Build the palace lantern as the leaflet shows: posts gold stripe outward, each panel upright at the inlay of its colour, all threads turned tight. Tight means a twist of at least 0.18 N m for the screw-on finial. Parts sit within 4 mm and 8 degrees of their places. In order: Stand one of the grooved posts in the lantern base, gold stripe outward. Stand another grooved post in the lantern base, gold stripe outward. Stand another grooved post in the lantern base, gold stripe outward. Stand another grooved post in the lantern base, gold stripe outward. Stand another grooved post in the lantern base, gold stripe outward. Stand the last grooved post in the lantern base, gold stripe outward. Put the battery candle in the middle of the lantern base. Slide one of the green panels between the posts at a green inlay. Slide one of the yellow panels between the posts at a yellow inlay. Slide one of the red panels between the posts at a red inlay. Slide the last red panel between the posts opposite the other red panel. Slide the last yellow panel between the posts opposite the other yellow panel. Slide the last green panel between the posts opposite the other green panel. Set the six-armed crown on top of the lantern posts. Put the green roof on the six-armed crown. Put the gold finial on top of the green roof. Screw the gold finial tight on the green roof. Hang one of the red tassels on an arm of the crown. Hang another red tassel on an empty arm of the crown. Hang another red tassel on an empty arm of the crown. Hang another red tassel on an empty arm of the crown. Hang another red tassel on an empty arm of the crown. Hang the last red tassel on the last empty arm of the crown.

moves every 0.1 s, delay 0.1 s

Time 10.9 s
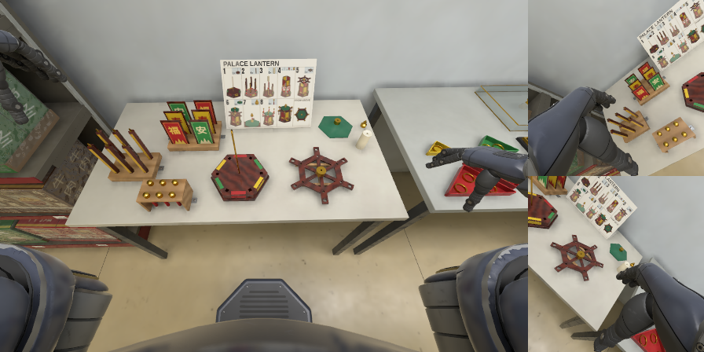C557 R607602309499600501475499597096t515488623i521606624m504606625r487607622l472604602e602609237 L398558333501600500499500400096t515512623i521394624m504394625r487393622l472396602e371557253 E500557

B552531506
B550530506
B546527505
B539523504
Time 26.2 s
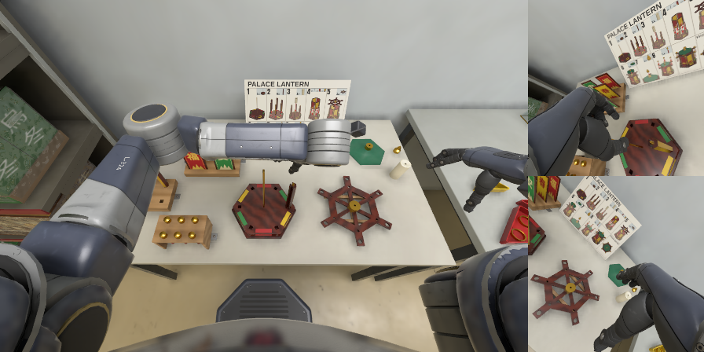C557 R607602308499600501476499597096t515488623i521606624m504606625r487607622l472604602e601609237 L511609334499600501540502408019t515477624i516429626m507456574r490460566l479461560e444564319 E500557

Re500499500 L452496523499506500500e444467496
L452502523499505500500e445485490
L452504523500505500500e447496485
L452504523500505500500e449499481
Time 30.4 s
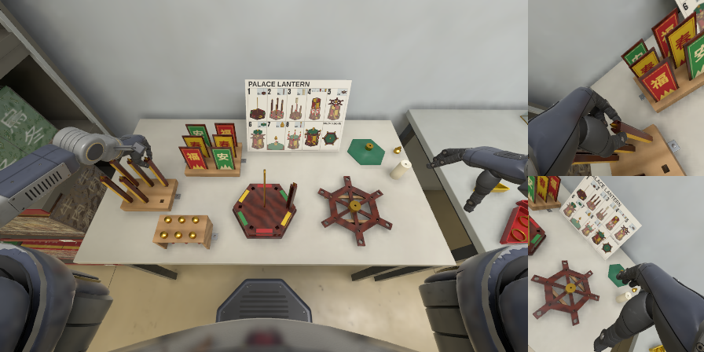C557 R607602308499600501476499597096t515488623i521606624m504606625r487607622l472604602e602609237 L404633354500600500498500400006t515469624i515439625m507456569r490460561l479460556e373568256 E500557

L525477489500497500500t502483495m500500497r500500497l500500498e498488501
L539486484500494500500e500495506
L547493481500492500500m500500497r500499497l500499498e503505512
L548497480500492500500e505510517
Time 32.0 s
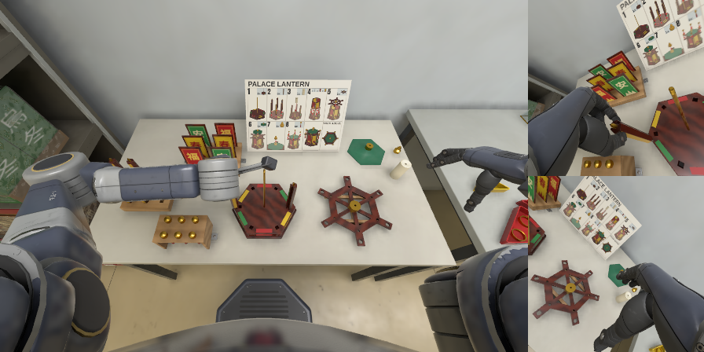C557 R607602308499600501476499597096t515488623i521606624m504606625r487607622l472604602e602609237 L483624321500600500535500406006t515468624i515439625m507455563r490458556l478458551e416581308 E500557

L547499479500493500500e567478530
L547500480500491500500e568473523
L544503481500492499500e564474513
L538507483500495499500e553480505
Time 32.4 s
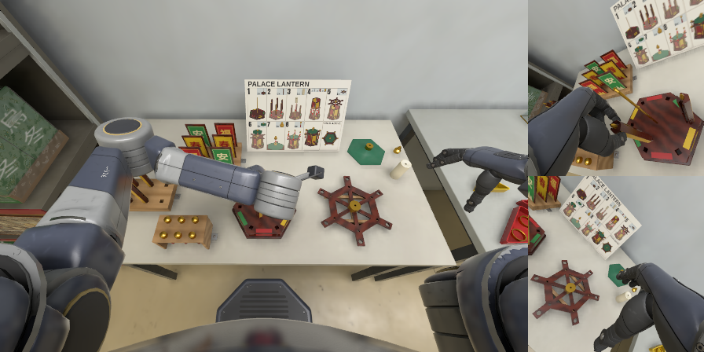C557 R607602308499600501476499597096t515488623i521606624m504606625r487607622l472604602e601609237 L501624314499600501545501411006t515468624i515439625m507455563r490458556l478458551e445571318 E500557

L526511487e537485501
L510513494e516492500
L500510498e503498500
hold
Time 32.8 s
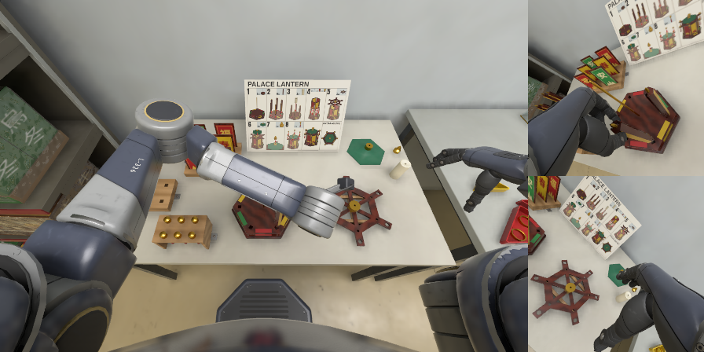C557 R607602308499600501476499597096t515488623i521606624m504606625r487607622l472604602e601609237 L510630310500600501548501412006t515468624i515439625m507455563r490458556l478458551e455567318 E500557

L499500499
hold
hold
L499500499
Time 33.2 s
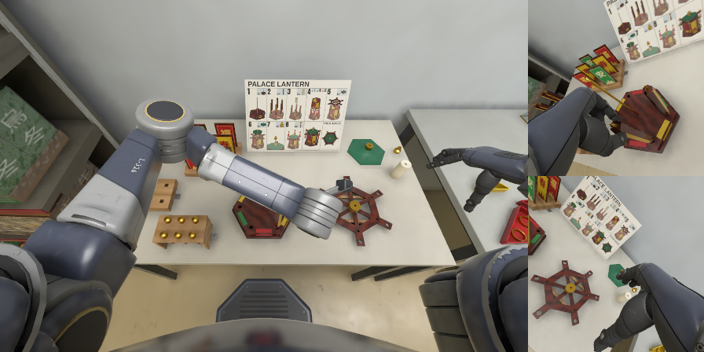C557 R607602308499600501475499597096t515488623i521606624m504606625r487607622l472604602e602609237 L510630310500600500548500412006t515468624i515439625m507455563r490458556l478458551e455567318 E500557

hold
L498500499
L498500499
hold
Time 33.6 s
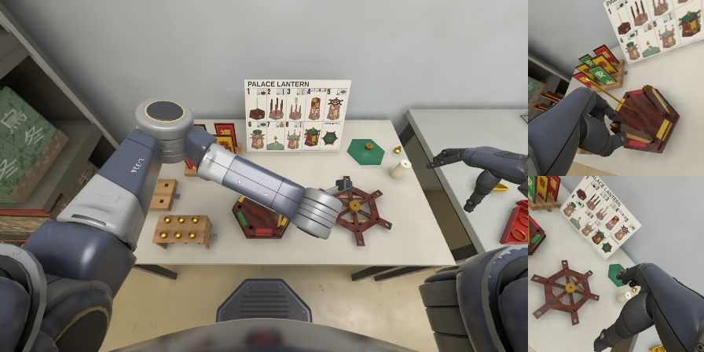C557 R607602308499600501476499597096t515488623i521606624m504606625r487607622l472604602e602609237 L510630310500600500548500412006t515468624i515439625m507455563r490458556l478458551e455567318 E500557

hold
L500500498e503496500
L500500497e506492500
L500501497e504492501
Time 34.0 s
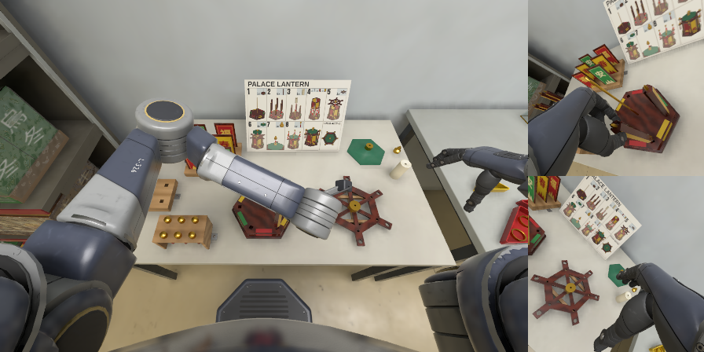C557 R607602308499600501476499597096t515488623i521606624m504606625r487607622l472604602e601609237 L510631309500600500548500412006t515468624i515439625m507455563r490458556l478458551e456565318 E500557

L499502498e502493501
L499503499t503483495r500499500e504493500
L499504500e504493500
hold
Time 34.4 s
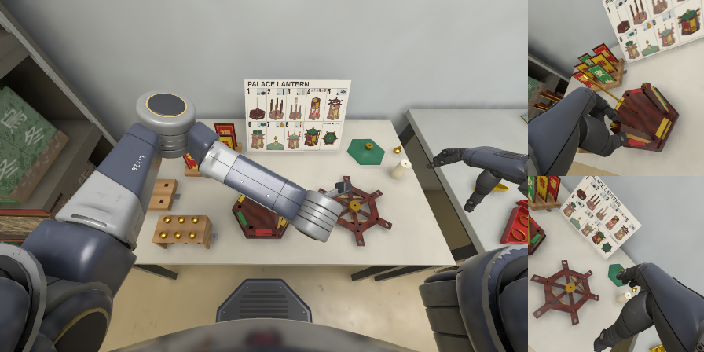C557 R607602308499600501476499597096t515488623i521606624m504606625r487607622l472604602e602609237 L510632309500600501548500412006t515468624i515439625m507455563r490457556l478458551e457562318 E500557

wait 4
L499499498
hold
hold
hold
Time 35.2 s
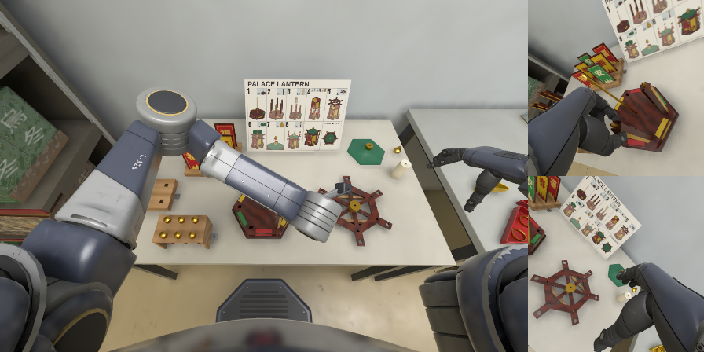C557 R607602308499600501476499597096t515488623i521606624m504606625r487607622l472604602e602609237 L510632309500600500548500412006t516468624i515439625m507455563r490457556l478458551e457562318 E500557

L498506500
L498512500499500499500
L498512500
L499508500
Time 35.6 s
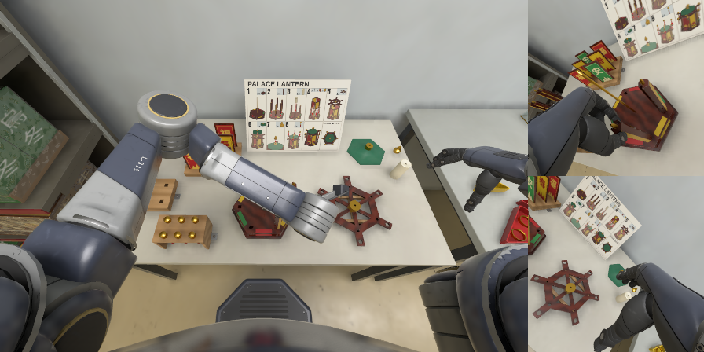C557 R607602308499600501476499597096t515488623i521606624m504606625r487607622l472604602e602609237 L510636309501600499548499412006t516468624i515439625m507455563r490457556l478458551e456564318 E500557

L499504499
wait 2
Lt501487496i502512496
Lt500496499i500504499
Lt500501500i500499500
Lt500502500i500498500
Lt500503500i500497500
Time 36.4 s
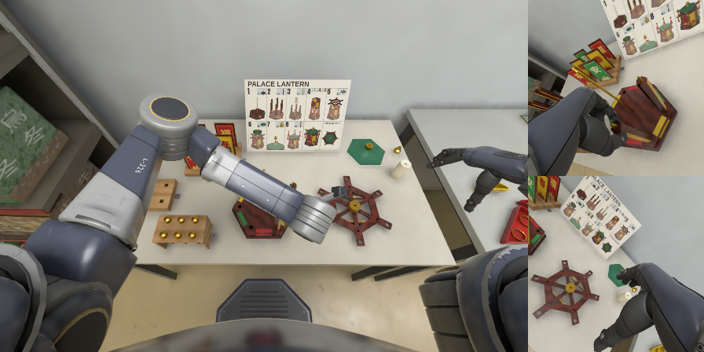C557 R607602308499600501476499597096t515488623i521606624m504606625r487607622l472604602e602609237 L510637309501600499548499412009t516470624i515437625m507455563r490457556l478458551e457565318 E500557

Lt500504500i500496500
Lt500507500i500493500m500502503r500502503l500502504
Lt500505500i500495500m500501506r500503504l500501503
Lm499502508r500501505l501502506
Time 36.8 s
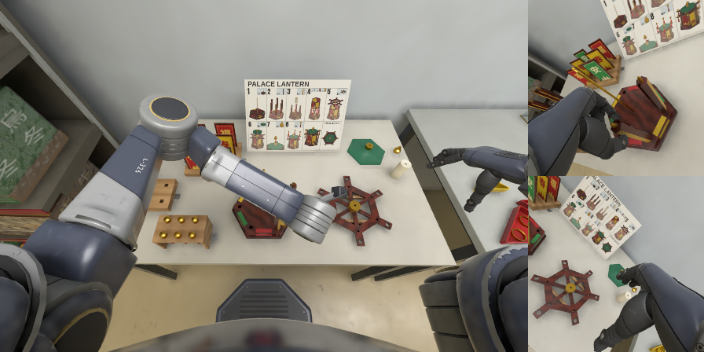C557 R607602308499600501476499597096t515488623i521606624m504606625r487607622l472604602e602609237 L510637309501600499548499412018t515476624i515431625m507457566r490459559l478459553e457565318 E500557

Li500499500m499500506r500501503l501500503
L499497499m499500505l500500503
L499487499m500500502r500500502l500500502e500491501
L499475499500501500500m500499502r500500502e501477502
